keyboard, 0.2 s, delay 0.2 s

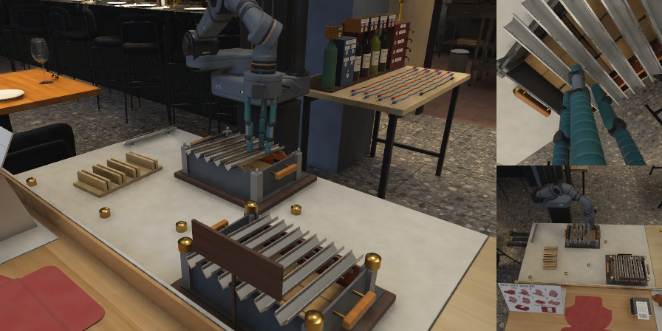R 33 424 1064, -3 100 -6, -75 2 66, 41. Base. Camera 544, 0 41 91, 100 0 0

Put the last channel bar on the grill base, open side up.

> a29 r6 w30 z8
